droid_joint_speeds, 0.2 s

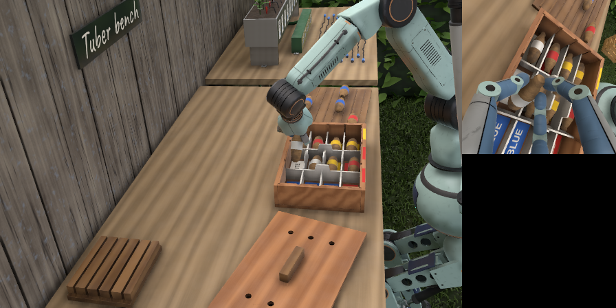R joints -44 20 98 -39 86 -132, 364 173 134, 7 -66 -74, -98 -18 7, 22, tips 0 -24 149, 11 9 148, -15 11 147. Torso joints 156. Base. Camera -30 1434 846, 38 -77 -50, -91 -40 -9

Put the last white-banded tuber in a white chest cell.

[0.01, 0.18, 0.02, 0.00, -0.12, 0.11, 0.95, 0.000, 0.000, 0.000, 0.000, 0.000, 0.000, 0.000, 0.000, 0.000, 0.000, 0.000, 0.000, 0.00]
